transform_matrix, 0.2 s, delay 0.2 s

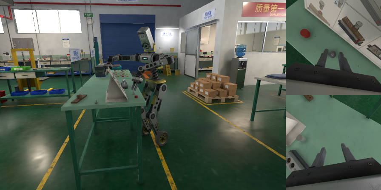R 540 -231 155, 52 24 -82, 42 -91 0, 50. L 503 335 54, 48 3 -88, 4 -100 -1, 34. Base. Camera 1352 1662 424, -56 -78 -26, -81 59 -2
right matrix: 0.745 0.417 0.520 0.540 0.345 -0.909 0.235 -0.231 0.571 0.004 -0.821 0.155; gripper: 0.050
left matrix: 0.875 0.042 0.482 0.503 0.031 -0.999 0.030 0.335 0.483 -0.012 -0.876 0.054; gripper: 0.034
base: 0.000 0.000 0.000

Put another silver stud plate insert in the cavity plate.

right matrix: 0.745 0.417 0.520 0.539 0.345 -0.909 0.235 -0.231 0.571 0.004 -0.821 0.155
left matrix: 0.867 0.042 0.497 0.504 0.035 -0.999 0.023 0.335 0.497 -0.002 -0.868 0.047
